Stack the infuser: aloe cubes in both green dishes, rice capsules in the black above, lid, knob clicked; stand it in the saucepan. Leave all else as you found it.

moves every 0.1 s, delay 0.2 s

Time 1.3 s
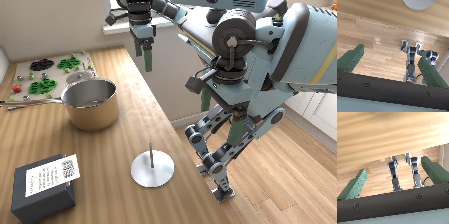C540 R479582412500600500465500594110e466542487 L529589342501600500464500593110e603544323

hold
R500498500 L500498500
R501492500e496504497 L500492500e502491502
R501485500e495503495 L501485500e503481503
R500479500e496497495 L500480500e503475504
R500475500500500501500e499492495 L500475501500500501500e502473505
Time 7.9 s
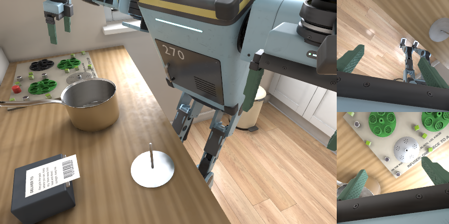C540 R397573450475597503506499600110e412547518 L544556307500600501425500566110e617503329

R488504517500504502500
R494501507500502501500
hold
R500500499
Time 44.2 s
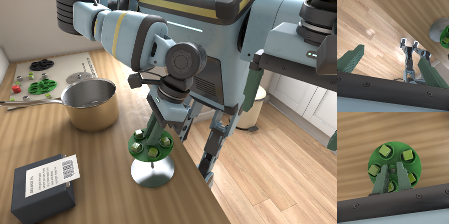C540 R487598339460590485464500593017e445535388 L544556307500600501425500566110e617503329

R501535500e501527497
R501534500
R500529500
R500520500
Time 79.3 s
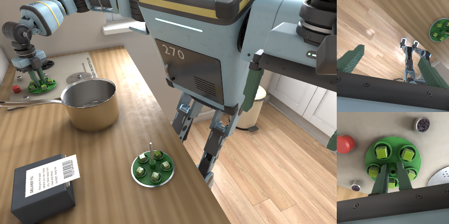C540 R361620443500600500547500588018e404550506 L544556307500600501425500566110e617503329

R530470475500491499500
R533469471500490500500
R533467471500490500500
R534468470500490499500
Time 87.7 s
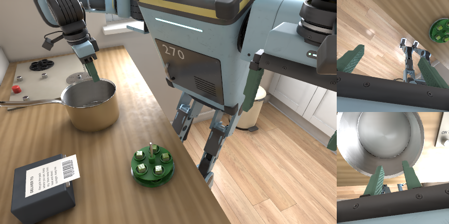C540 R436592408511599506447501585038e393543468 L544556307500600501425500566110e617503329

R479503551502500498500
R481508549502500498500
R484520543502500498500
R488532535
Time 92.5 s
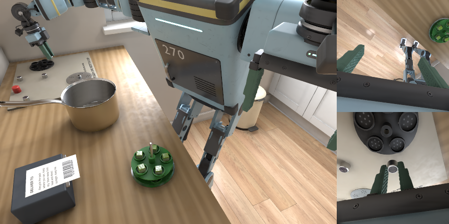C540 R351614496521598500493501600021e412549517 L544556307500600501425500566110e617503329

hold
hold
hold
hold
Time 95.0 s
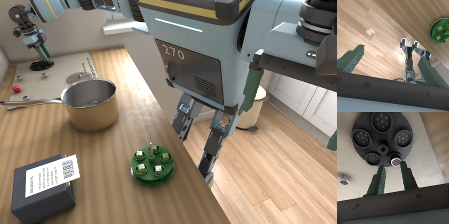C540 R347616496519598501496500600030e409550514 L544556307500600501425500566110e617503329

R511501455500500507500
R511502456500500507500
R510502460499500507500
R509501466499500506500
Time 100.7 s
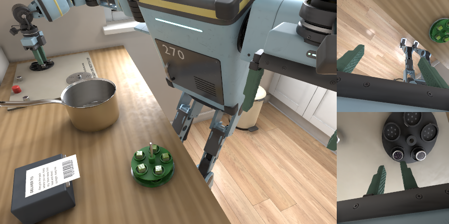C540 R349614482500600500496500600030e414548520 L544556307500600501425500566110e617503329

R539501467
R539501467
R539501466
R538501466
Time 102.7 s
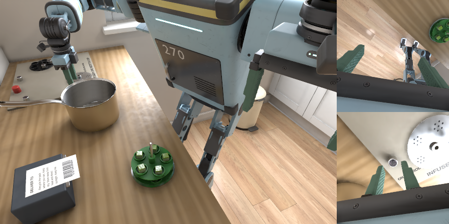C540 R400616438500600500496500600034e409550513 L544556307500600501425500566110e617503329

R500515500499500500497
R500510500
R500504500500500500497
hold
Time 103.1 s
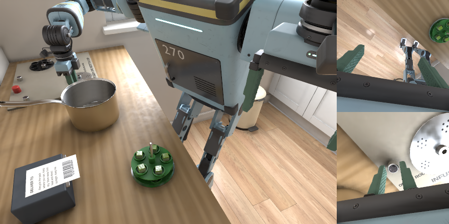C540 R400622438500600500496500600028e408551513 L544556306500600501425500566110e617503329

R500500500500500500497
hold
R500500500500500500497
hold
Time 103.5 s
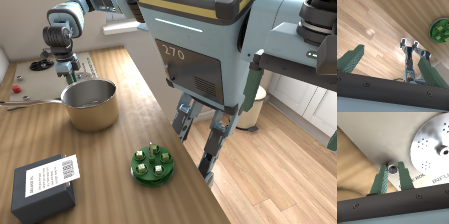C540 R400623438500600500496500600021e408552513 L544556307500600501425500566110e617503329

hold
R500493500500500500496
R499485501500500500509
R493477508
R485475516
R474486526
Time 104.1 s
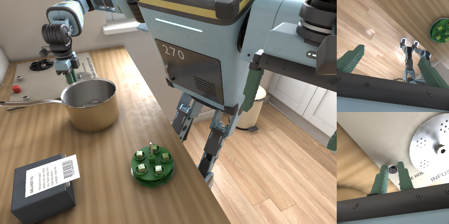C540 R399620438500600500496500600021e409551513 L544556307500600501425500566110e617503329

R466500535
R462504539
R461502540
R461501539
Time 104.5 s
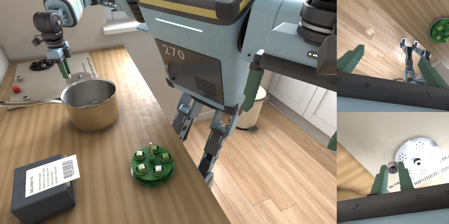C540 R389614449500600500496500600021e414546520 L544556307500600501425500566110e617503329

R461501539e508498508
R462500539
R461500539
R462501539
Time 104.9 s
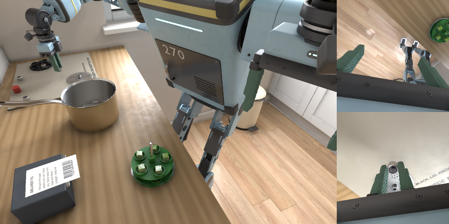C540 R372614466500600499496501600021e419543525 L544556306500600501425500566110e617503329

R462501539
R462500539
R462500538
R464501536
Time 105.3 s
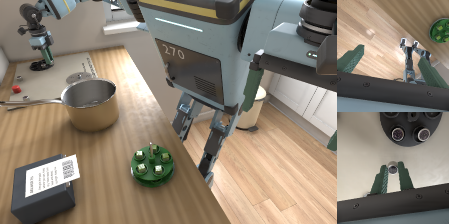C540 R355614484500600499496501600021e418543524 L544556307500600501425500566110e617502329

R468501531
R477500523
R486500514
R493500506
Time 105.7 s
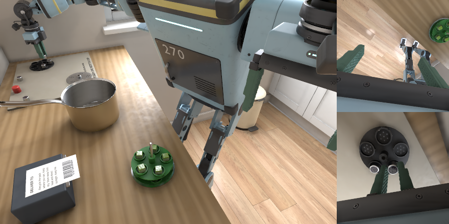C540 R339615500500600499496501600021e413547519 L544556307500600501425500566110e617502329

R498500501
hold
hold
R500503500
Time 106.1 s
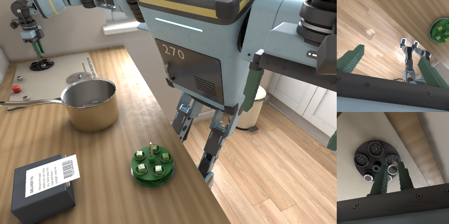C540 R336615504500600500496500600021e411549516 L544556307500600501425500566110e617502329

R500507500
R500513500
R499516500
R500514500
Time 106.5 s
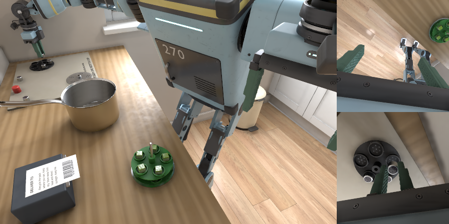C540 R336616504500600500496500600021e411549516 L544556307500600501425500566110e617502329

R500509500500500500510
R500504500500500500509
hold
hold
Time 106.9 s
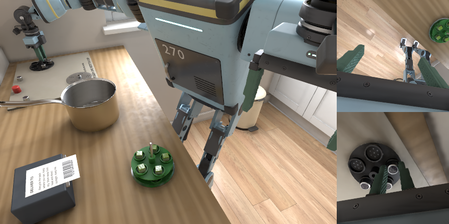C540 R335622504500600500496500600031e410550515 L544556307500600501425500566110e617502329

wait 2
R500493500
R500486497
R498481484500500501500
R495481470500500503508
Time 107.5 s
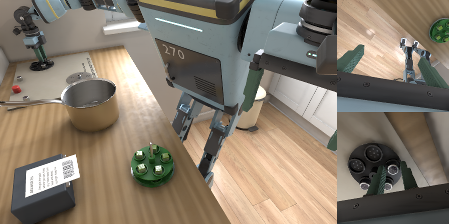C540 R335621504500600500496500600030e410550515 L544556307500600501425500566110e617502329

R493489457500500503500
R492497449500500503500
R492501445500500503500
R492501446500500503500
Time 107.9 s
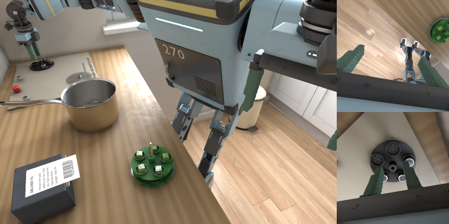C540 R334614492497600500496500600038e409550513 L544556307500600501425500566110e617502329

R492501448500500503500
R493500455500500503500e487504476
R495501467500500503500
R497500480
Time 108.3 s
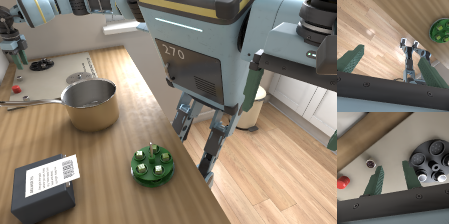C540 R330614468492600500496500600038e403555503 L544556307500600501425500566110e617502329

R499500491
R500500498
hold
hold
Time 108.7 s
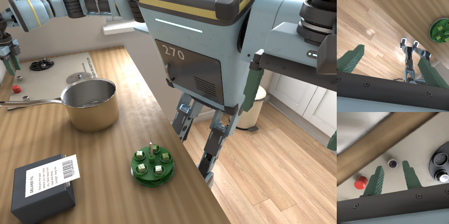C540 R328614458490599500496500600038e400555497 L544555307500600501425500566110e617503329

R500504500500500500497
R500508500500500500496
R500514500
R500518500500500500497
R500515500
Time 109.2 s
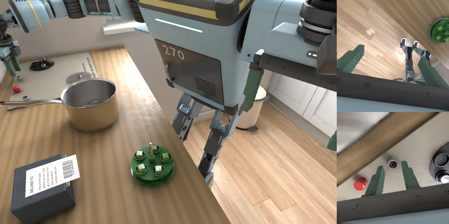C540 R328616458490599500496500600034e400556497 L544556307500600501425500566110e617503329

R500510500500500500497
hold
R500501499500500500497
hold
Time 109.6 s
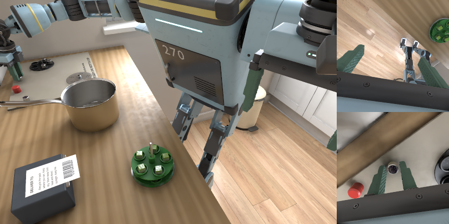C540 R328622458490599500497500600028e400557497 L544556307500600501425500566110e617503329

R500500500500500500497
hold
R500500500500500500497
hold
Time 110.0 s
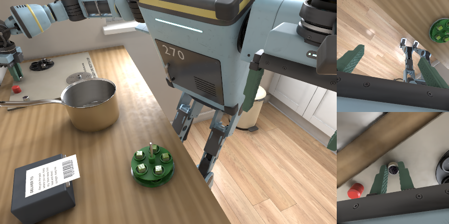C540 R328623458490599500497500600022e400558497 L544556307500600501425500566110e617503329

hold
R500495500
R500488502
R500481510499500500496
R499478520500499500509
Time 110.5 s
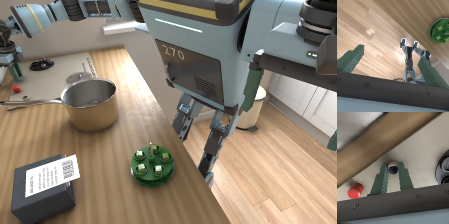C540 R328622458490599500497500600021e400557497 L544556307500600501425500566110e617503329

R498485534500500500500
R498495545
R498501550
R498502549
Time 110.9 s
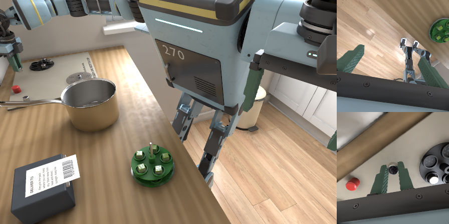C540 R328614466490599500496500600021e402554502 L544556306500600501425500566110e617503329

R498501545
R499501538
R499500527
R499500517
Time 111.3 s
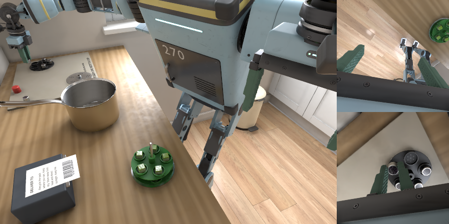C540 R327614488490599499496500600021e406552510 L544556307500600501425500566110e617503329

R499500508
hold
hold
R500503499
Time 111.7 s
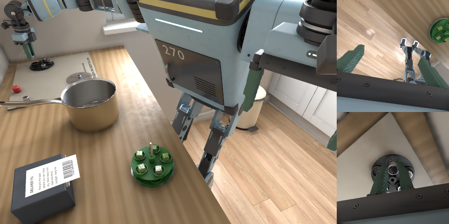C540 R327614496490599499496500600021e408551512 L544556307500600501425500566110e617503329

R500507499
R500513500
R499516500
R499514500
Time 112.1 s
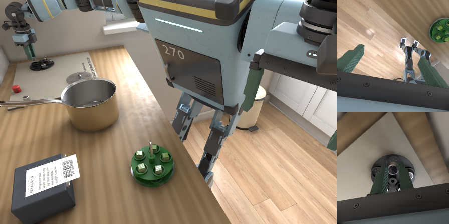C540 R327617496490599500496500600021e407551511 L544556307500600501425500566110e617503329

R500509500500499500510
R501504500500499500509
R500501500
hold
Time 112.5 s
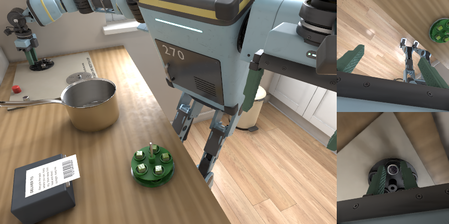C540 R327622496490599500496500600031e407553510 L544556307500600501425500566110e617503329

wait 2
R500493499
R501486497
R506481486
R512481472500500499508
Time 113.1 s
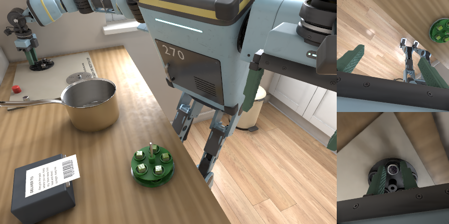C540 R327621496490599499496500600030e407553510 L544556307500600501425500566110e617503329

R516488459500500498500
R519497451500500497500
R521501447
R520502448500501498500
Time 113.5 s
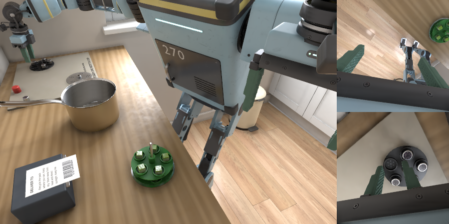C540 R331614485491600500496500600038e408551512 L544556307500600501425500566110e617503329

R521501449500501498500
R521501448500500498500
R521501448500499497500e489505479
R520501448e487504475
